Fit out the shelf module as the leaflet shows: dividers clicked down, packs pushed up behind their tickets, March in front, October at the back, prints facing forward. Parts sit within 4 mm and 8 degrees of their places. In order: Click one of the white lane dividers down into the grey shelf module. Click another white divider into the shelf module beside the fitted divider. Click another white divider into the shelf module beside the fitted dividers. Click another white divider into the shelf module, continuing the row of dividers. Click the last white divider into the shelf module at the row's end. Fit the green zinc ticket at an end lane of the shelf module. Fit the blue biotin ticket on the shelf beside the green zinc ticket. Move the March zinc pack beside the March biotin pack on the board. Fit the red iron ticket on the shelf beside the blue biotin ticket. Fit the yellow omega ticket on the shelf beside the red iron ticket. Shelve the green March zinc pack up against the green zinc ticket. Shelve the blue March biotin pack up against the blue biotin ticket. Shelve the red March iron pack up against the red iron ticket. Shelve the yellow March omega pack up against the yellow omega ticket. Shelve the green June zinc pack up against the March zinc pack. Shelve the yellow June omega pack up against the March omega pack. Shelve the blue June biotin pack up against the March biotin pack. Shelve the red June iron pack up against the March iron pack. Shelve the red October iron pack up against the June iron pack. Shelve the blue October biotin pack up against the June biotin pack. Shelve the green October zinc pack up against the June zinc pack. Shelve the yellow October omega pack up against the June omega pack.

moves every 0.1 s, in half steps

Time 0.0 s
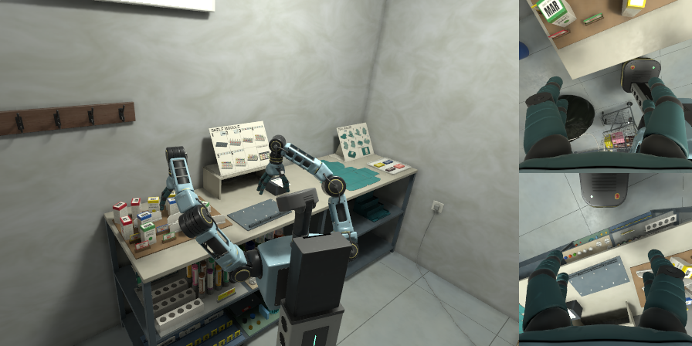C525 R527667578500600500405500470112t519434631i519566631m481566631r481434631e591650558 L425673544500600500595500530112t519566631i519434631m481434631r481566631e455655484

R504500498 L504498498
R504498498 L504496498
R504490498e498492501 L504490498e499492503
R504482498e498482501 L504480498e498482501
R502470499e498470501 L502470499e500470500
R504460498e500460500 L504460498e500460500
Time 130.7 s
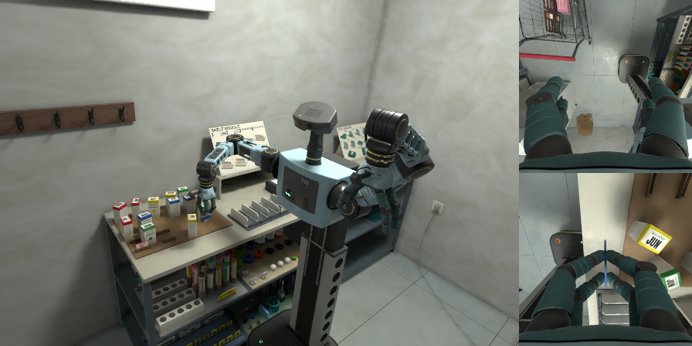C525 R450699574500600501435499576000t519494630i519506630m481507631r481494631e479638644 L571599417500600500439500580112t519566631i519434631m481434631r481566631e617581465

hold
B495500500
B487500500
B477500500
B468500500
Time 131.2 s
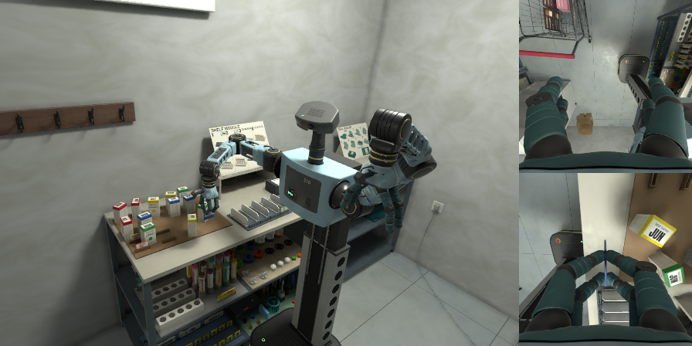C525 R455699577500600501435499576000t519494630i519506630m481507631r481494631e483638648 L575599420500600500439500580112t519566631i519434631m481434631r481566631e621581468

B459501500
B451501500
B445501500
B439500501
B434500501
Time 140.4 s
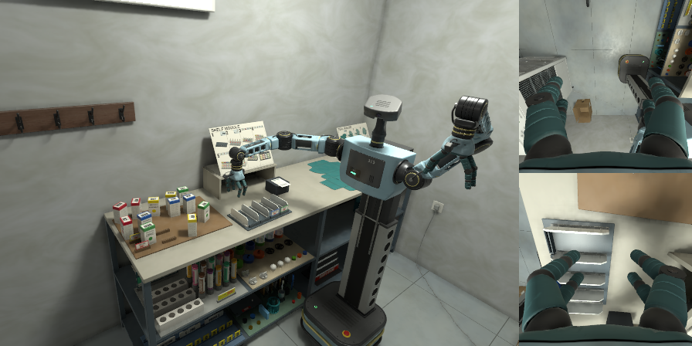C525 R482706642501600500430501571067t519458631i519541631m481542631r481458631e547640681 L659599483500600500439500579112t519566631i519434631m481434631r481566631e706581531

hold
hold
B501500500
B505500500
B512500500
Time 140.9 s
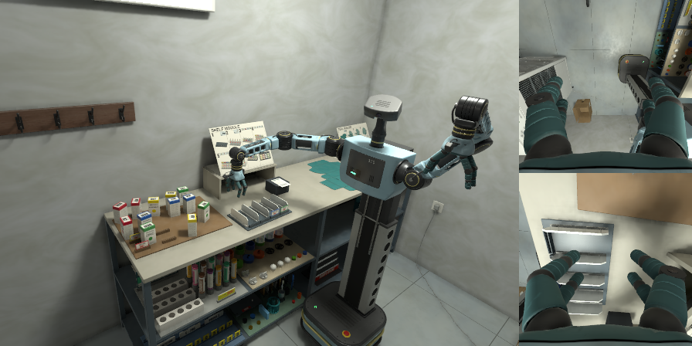C525 R481706642500600500430500571067t519458631i519541631m481542631r481458631e546641681 L659599482500600500439500579112t519566631i519434631m481434631r481566631e705581531

B518500500
R497502497 B524500500
B530500500
B535500500
B540500500
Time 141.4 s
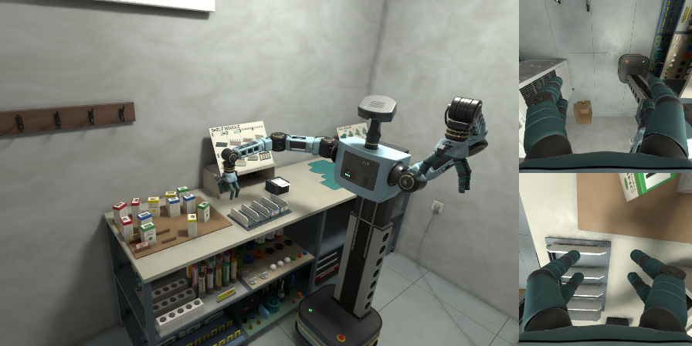C525 R470706634500600500430500571067t519458631i519541631m481542631r481458631e535641672 L648599474500600500439500579112t519566631i519434631m481434631r481566631e694581523

B545500500
B549499500
B552499500
B555500500
B558500500
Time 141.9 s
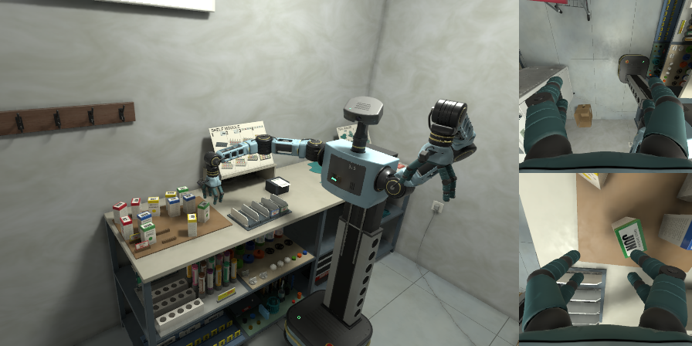C525 R450706618500600500430500571067t519458631i519541631m481542631r481458631e515641657 L627599459500600500439500579112t519566631i519434631m481434631r481566631e674581507

B560500500
B561500500
B561500500
B561500500
B560500500
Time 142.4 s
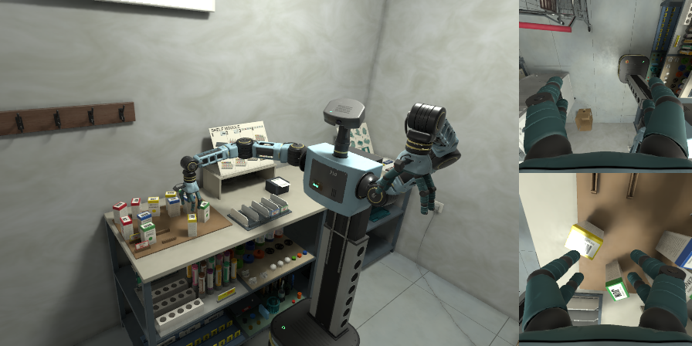C525 R424706599500600500430500571067t519458631i519541631m481542631r481458631e489641638 L602599439500600500439500579112t519566631i519434631m481434631r481566631e649581488

B559500500
B557499500
B555499500
B551500500
B547500500
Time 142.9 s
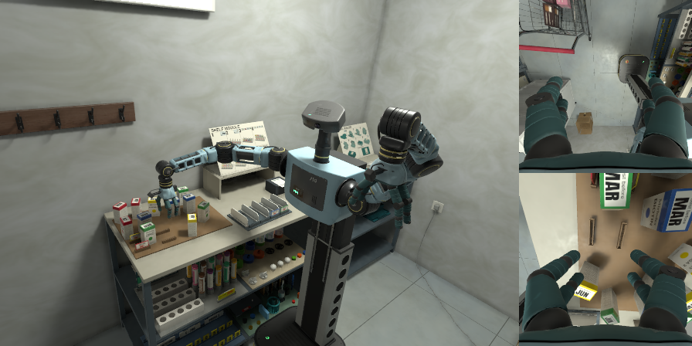C525 R401706581501600500430500571067t519458631i519541631m481542631r481458631e466641620 L579599421500600500439500579112t519566631i519434631m481434631r481566631e625581470

B543500500
B538500500
B533500500
B527500500
B521500500
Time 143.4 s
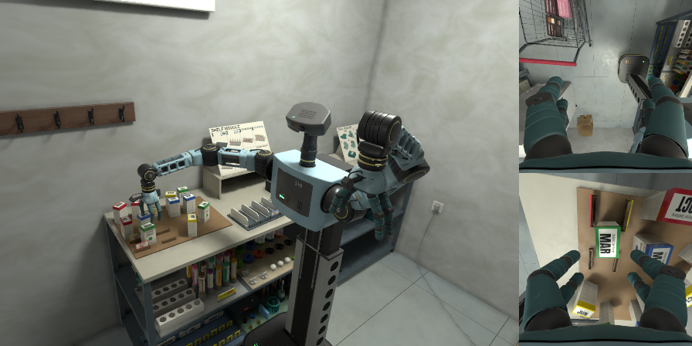C525 R386706569501600500430500571067t519458631i519541631m481542631r481458631e451640609 L564599410500600500439500579112t519566631i519434631m481434631r481566631e610581459

B515500500
B510500500
hold
hold
hold
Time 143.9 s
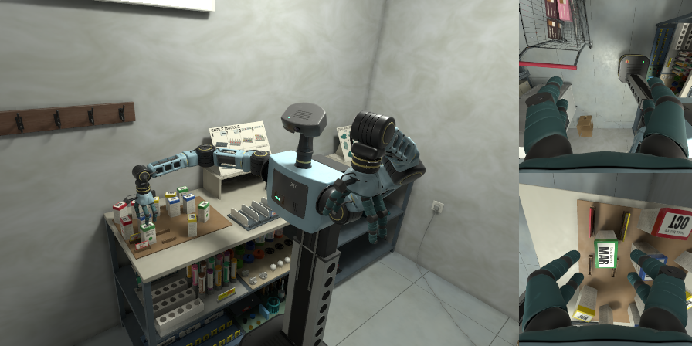C525 R382706567500600500430500571067t519458631i519541631m481542631r481458631e447640606 L560599407500600500439500579112t519566631i519434631m481434631r481566631e607581456

hold
hold
hold
hold
hold
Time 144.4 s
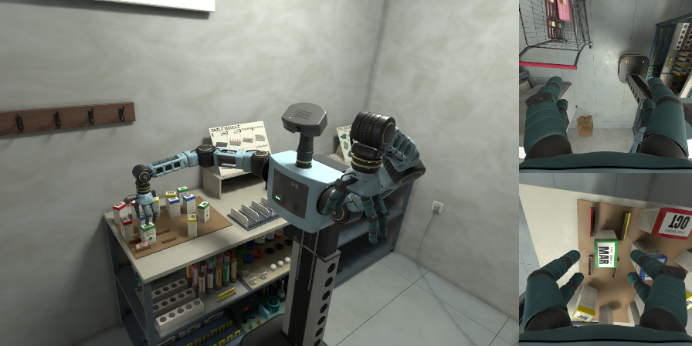C525 R382706567501600500430500571067t519458631i519541631m481542631r481458631e447641606 L560599407500600500439500579112t519566631i519434631m481434631r481566631e606581456

hold
R503508503
R503518503
R504528505
R504528505
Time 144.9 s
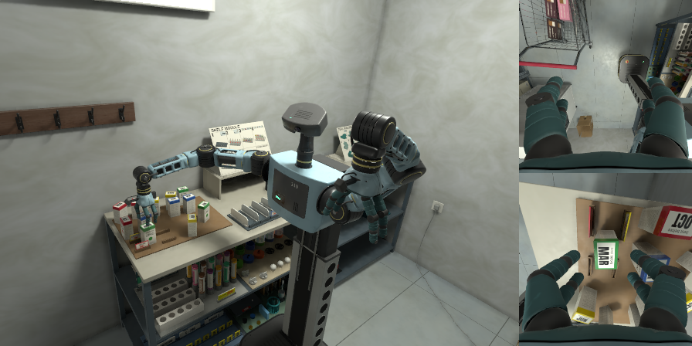C525 R382708567501600500430500571067t519458631i519541631m481542631r481458631e447641606 L560599407500600500439500579112t519566631i519434631m481434631r481566631e607581456

R504518505499500503500
R503508503
hold
hold
hold
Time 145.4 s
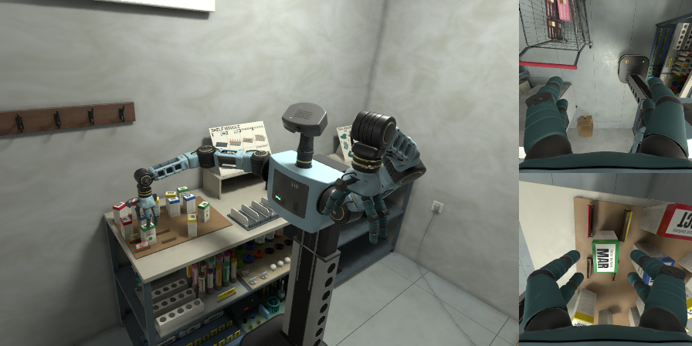C525 R383711568499600500430500571067t519458631i519541631m481542631r481458631e448642606 L560599407500600500439500579112t519566631i519434631m481434631r481566631e607581456

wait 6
R503498501
hold
hold
R502518499t500512500i500488500m500488500r500512500
R498540496499502498500
R498554496t500512500i500488500m500488500r500512500
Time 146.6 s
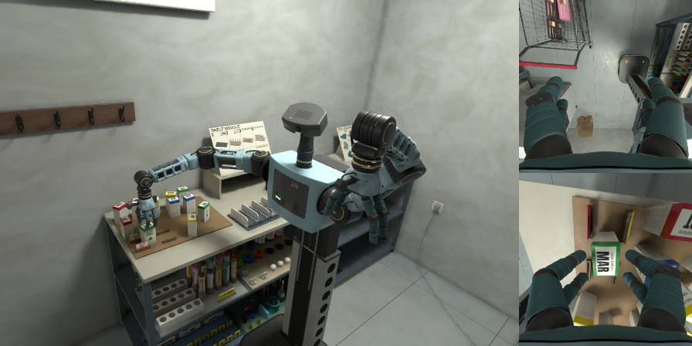C525 R382714567500600500430500571049t519468631i519533631m481533631r481467631e448643606 L560599407500600500439500579112t519566631i519434631m481434631r481566631e607581456

R499554498t500507500i500493500m500492500r500508500
R500538500t500504499i500493499m500493499r500507499
R503520501t500504500i500496500m500496500r500504500
Rt500501500i500498500
Rt500507499i500489498m500489498r500511498
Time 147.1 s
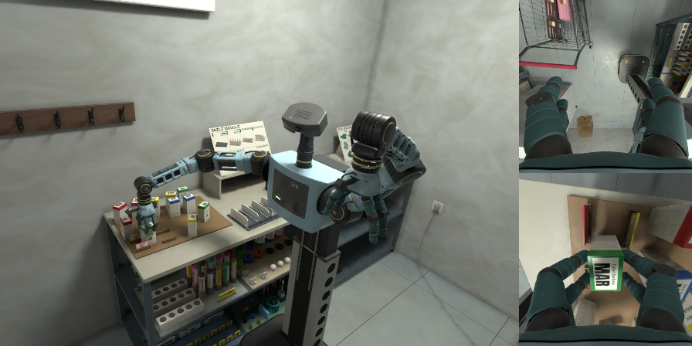C525 R382720567500600500430501572040t519473631i519528631m481528631r481473631e447646603 L560599407500600500439500579112t519566631i519434631m481434631r481566631e607581456

Rt500513496i500480494m500480494r500519494
Rt500515495i500476492m500476492r500523492
Rt500514496
R503496501r500521493
R503480501
R503458501
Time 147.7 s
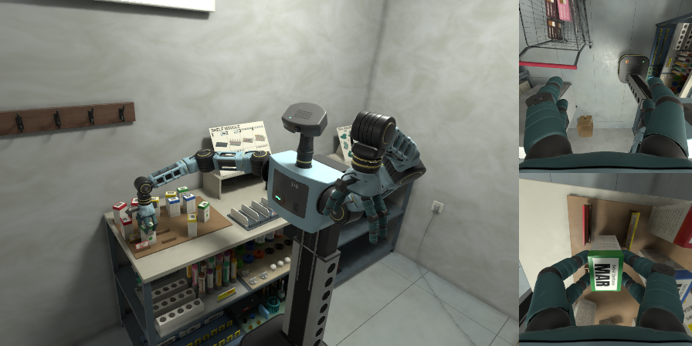C525 R382720567500600500430500572036t519475630i519526631m481526631r481475630e447646603 L560599407500600500439500579112t519566631i519434631m481434631r481566631e607581456

R502424499
R503392501
R504366509
R507356525
R512378565
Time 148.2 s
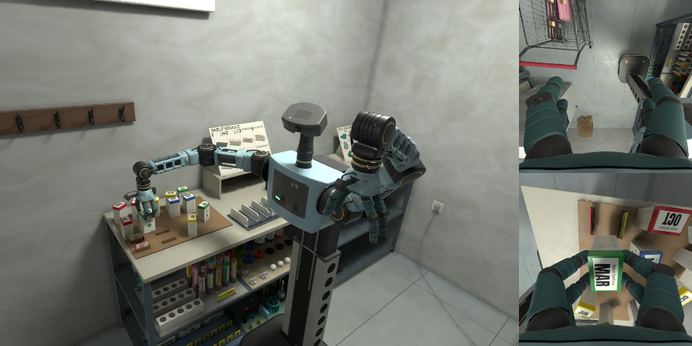C525 R382699568500600500430500572036t519475630i519526631m481526631r481475630e448639608 L560599407500600500439500579112t519566631i519434631m481434631r481566631e607581456

R519412606
R525454638
R527490652
R525538638
R520582609
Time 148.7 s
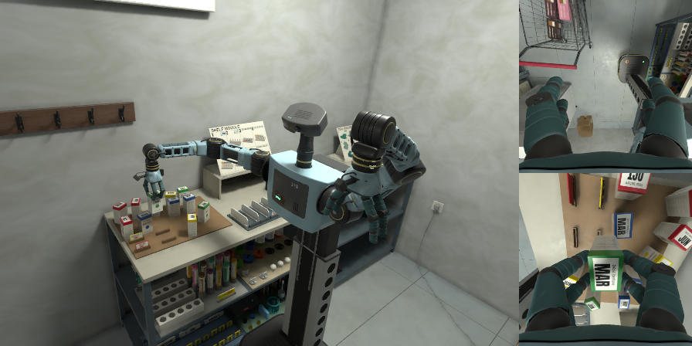C525 R386690593500600499430500572036t519475630i519526631m481526631r481475630e457637623 L560599407500600500439500579112t519566631i519434631m481434631r481566631e606581456

R514618566
R508634533
R506620513
R503594503
R504554500
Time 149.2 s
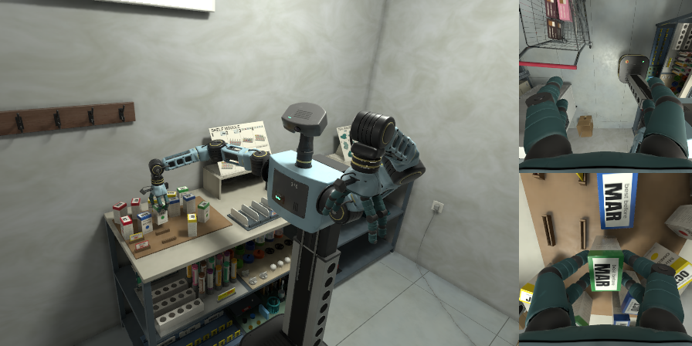C525 R388714602501600500430501572036t519475630i519526631m481526631r481475630e458641625 L560599407500600500439500579112t519566631i519434631m481434631r481566631e606581456

R504524500
R504506500
hold
hold
hold
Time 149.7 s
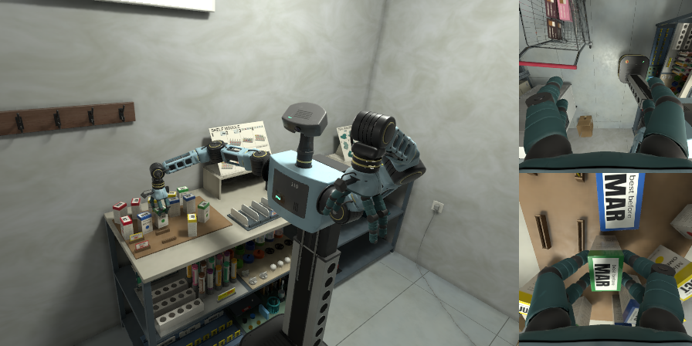C525 R388718602500600500430501572036t519475630i519526631m481526631r481475630e458642625 L560599407500600500439500579112t519566631i519434631m481434631r481566631e606581456

hold
hold
R502508499499498503500
R499518498
hold
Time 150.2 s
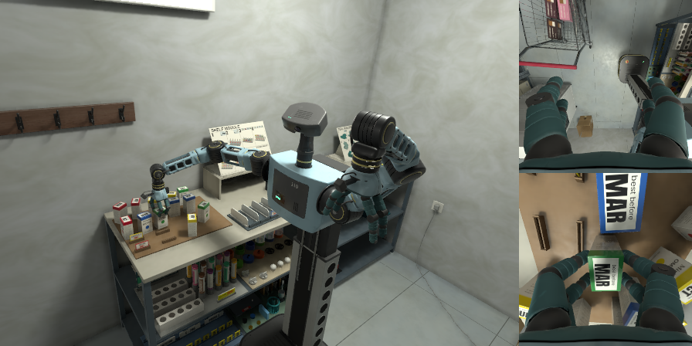C525 R387719601500600499430500571036t519475630i519526631m481526631r481475630e458642624 L560599407500600500439500579112t519566631i519434631m481434631r481566631e606581456

R500510500
hold
hold
R504498500
hold
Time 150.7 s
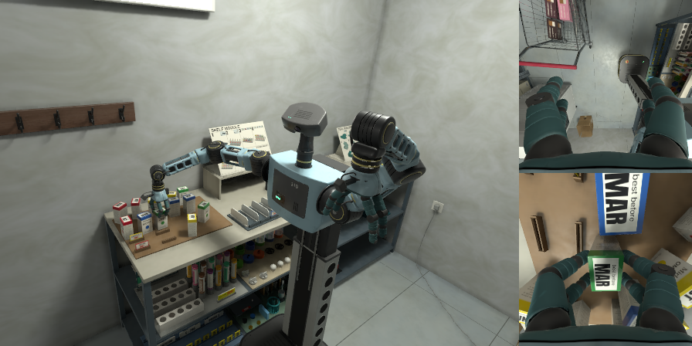C525 R387720601499600499430500571036t519475630i519526631m481526631r481475630e457642624 L560599407500600500439500579112t519566631i519434631m481434631r481566631e606581456

hold
Rt500506498i500488497m500488497r500511497
Rt500501500i500501500m500501500r500501500
Rt500498500i500502500m500502500r500498500
Rt500496500i500504500m500504500r500496500
Rt500493500i500506500m500506500r500492500
Rt500492500i500506500m500506500r500492500
Rt500495501i500504500m500504500r500495500
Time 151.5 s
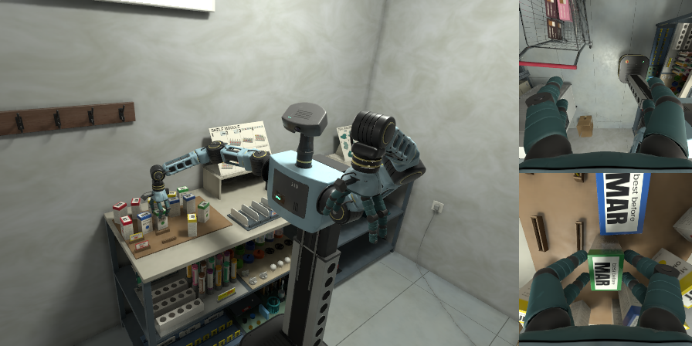C525 R387720601499600499430500571049t519467630i519533631m481533631r481468631e458642624 L560599407500600500439500579112t519566631i519434631m481434631r481566631e606581456

hold
R502488499
R502468499
R502440495
R503416488
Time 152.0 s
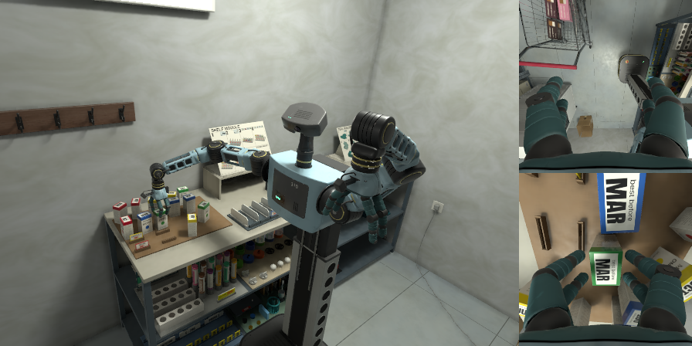C525 R387717601499600499430500571053t519465631i519534631m481534631r481466631e458641625 L560599407500600500439500579112t519566631i519434631m481434631r481566631e606581456

R503416457500504500500
R502438416500508500500e481488478
R502466377500510500500e464492455
R501484355502512499500e456496436
R501494351502512499500e454498426
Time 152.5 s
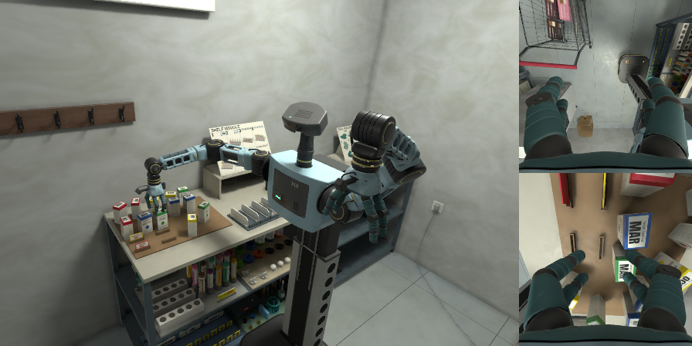C525 R387705584499600499433500574053t519465631i519534631m481534631r481466631e455639620 L560599407500600500439500579112t519566631i519434631m481434631r481566631e607581456

R503496354500512500500
R502496372500510500500
R503496398498508501500
R503498433
R503498463
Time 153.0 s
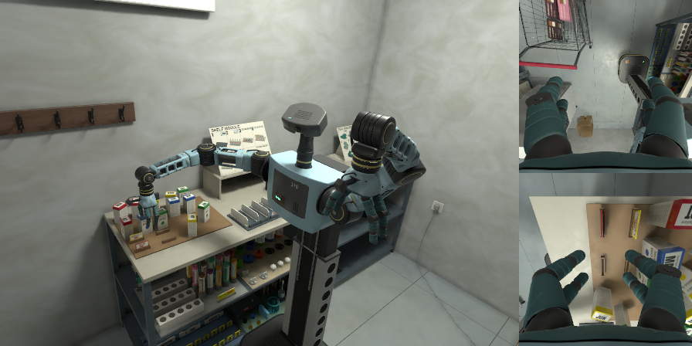C525 R387705559500600500439500579053t519465631i519534631m481534631r481466631e448639606 L560599407500600500439500579112t519566631i519434631m481434631r481566631e606581456

hold
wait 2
R503500501
hold
hold
B504500500
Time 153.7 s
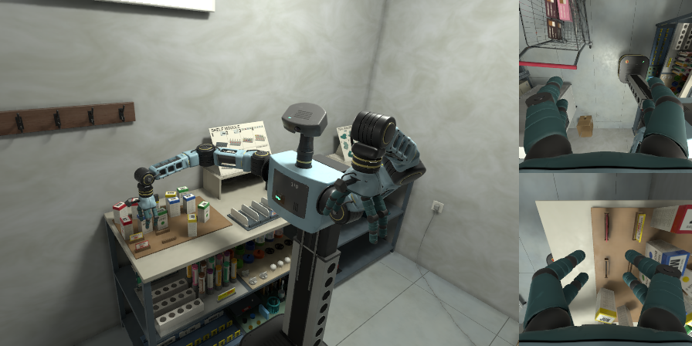C525 R387705558499600500439500579053t519465631i519534631m481534631r481466631e447640605 L560599407500600500439500579112t519566631i519434631m481434631r481566631e606581456

B513499500
B523499500
B526499499
B519499499
hold
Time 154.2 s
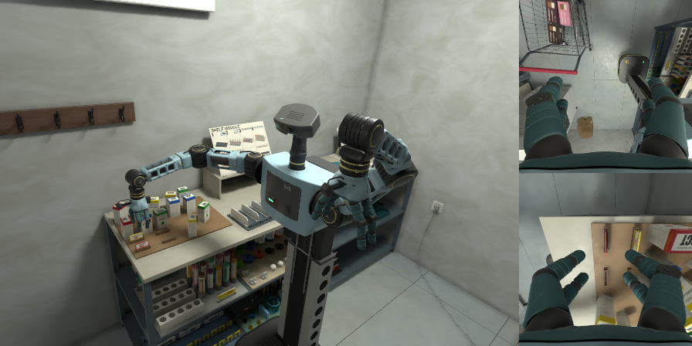C525 R378706552500600500439500579053t519465631i519534631m481534631r481466631e439640600 L551599400500600500439500580112t519566631i519434631m481434631r481566631e598581450

R510492508500500500500
hold
hold
hold
hold
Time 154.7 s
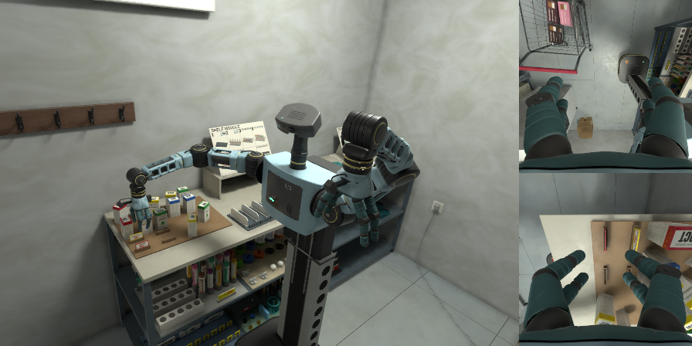C525 R380704553500600500439500579053t519465631i519534631m481534631r481466631e439640600 L554598403499600500439500580112t519566631i519434631m481434631r481566631e598581450

hold
hold
hold
hold
hold
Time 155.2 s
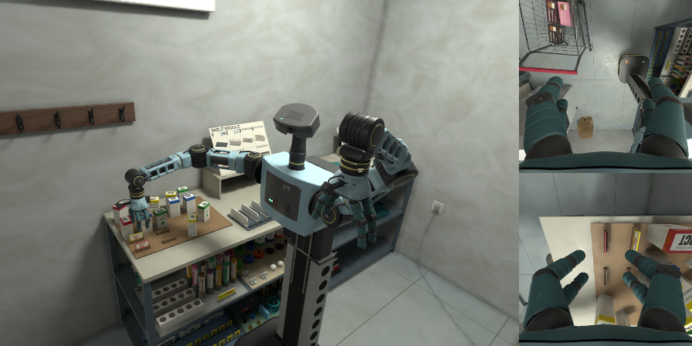C525 R380705553500600500439500579053t519465631i519534631m481534631r481466631e439639600 L553599402500600500439500580112t519566631i519434631m481434631r481566631e599581450

hold
Rt500505500i500495500m500495500r500505500
Rt500512500i500488500m500488500r500512500
Rt500501500i500498500m500498500r500502500 L506498504
Rt500506499i500490499m500490499r500510499
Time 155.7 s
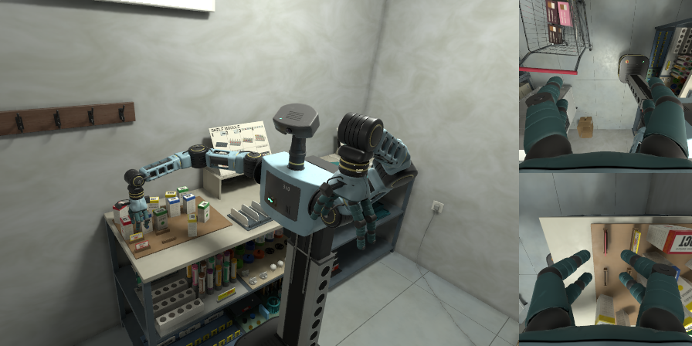C525 R379705552500600500439500579039t519473631i519527631m481527631r481473631e439640600 L552599402500600500439500580112t519566631i519434631m481434631r481566631e598581450

Rt500505500i500495500m500495500r500504500
Rt500505500i500495500m500495500
Rt500501500i500499500m500499500r500501500
Rt500506499i500490498m500490498r500510498
R503500501t500501500i500499500m500499500r500501500
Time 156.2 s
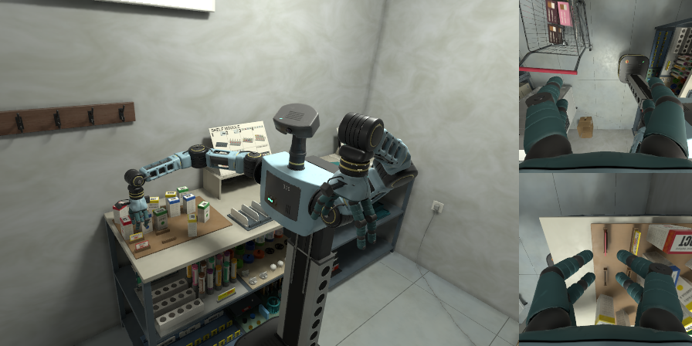C525 R379705552500600500439500579030t519476631i519522631m481522631r481477630e439640600 L552599402500600500439500580112t519566631i519434631m481434631r481566631e598581450

R503516501t500505499i500494499m500494499r500506499
R500538500t500498500i500504501m500504501r500497501
R499570498r500497501
R499592498t500498501
R499594498
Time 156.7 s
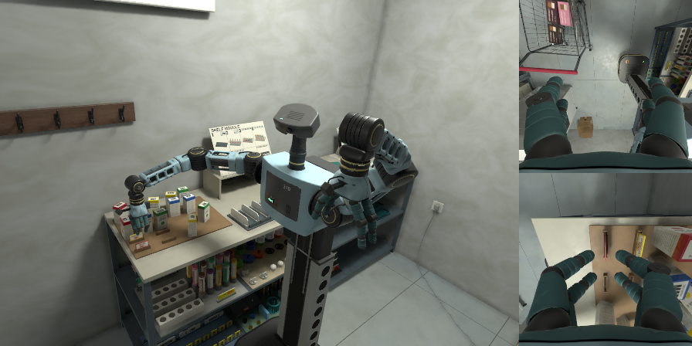C525 R379714552500600500439500579028t519477631i519522631m481522631r481478631e439643597 L552599402500600500439500580112t519566631i519434631m481434631r481566631e598581450

R500578500
R503548501
hold
R503506503
hold
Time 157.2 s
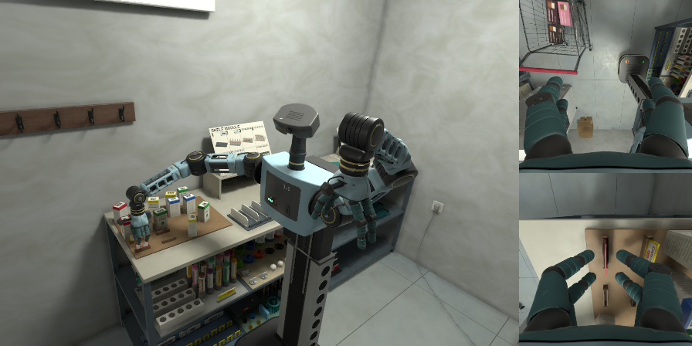C525 R379725552500600500439500579029t519477631i519522631m481522631r481478631e438647595 L552599402500600500439500580112t519566631i519434631m481434631r481566631e599581450

R501500502
hold
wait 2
R504512500500502500500t500505500i500496500m500495500r500504500
R504526500500504500500t500506500r500505500
R504536500i500495500m500495500
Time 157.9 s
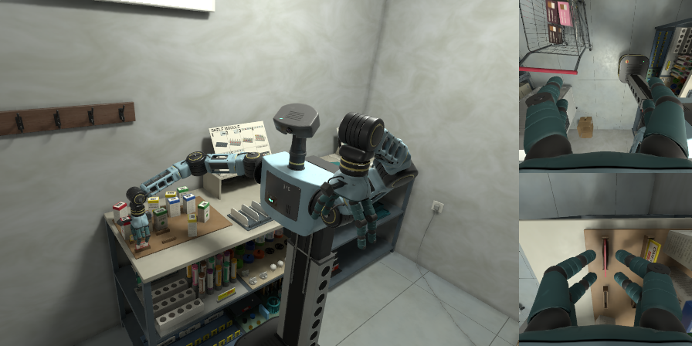C525 R379727552500600500439500580023t519481631i519520631m481520631r481480631e438647595 L552599402500600500439500580112t519566631i519434631m481434631r481566631e599581450

R504534500t500506500i500495500m500495500r500505500
R503524501t500506500i500496500m500495500r500505500
R503512503t500506500i500495500m500495500r500505500
Rt500506500i500495500m500495500r500505500
Rt500506500m500495500r500505500
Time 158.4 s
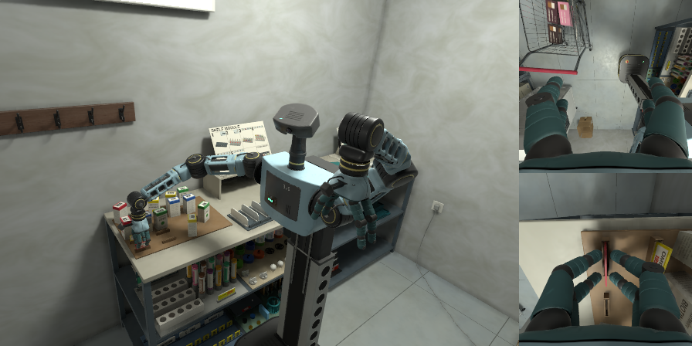C525 R379731552500600500440500580008t519489631i519514631m481513631r481487631e438649593 L552599402500600500439500580112t519566631i519434631m481434631r481566631e599581450

Rt500506500i500495500m500495500r500505500
Rt500505500i500495500m500495500r500505500
Rt500501499m500499500r500505500
Ri500501500r500505500
Rt500507497i500493497m500492497r500506497
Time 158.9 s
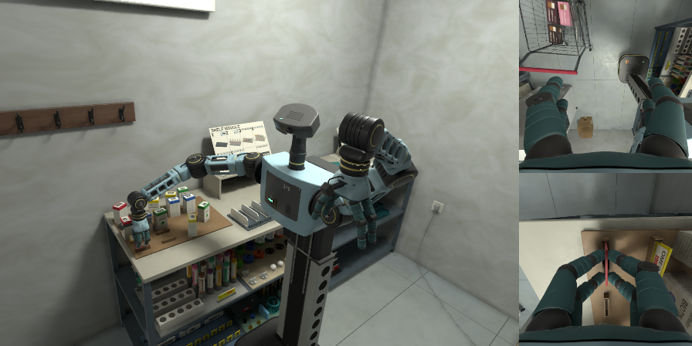C525 R379731552500600500440500580001t519493632i519510631m481510632r481492631e438649593 L552599402500600500439500580112t519566631i519434631m481434631r481566631e598581450

R503496501t500515493i500482490m500480490r500516491
R502482499t500521489i500471483m500470482r500525483
R501462502t500521488i500470481m500469480r500526482
R501430502
R503402503
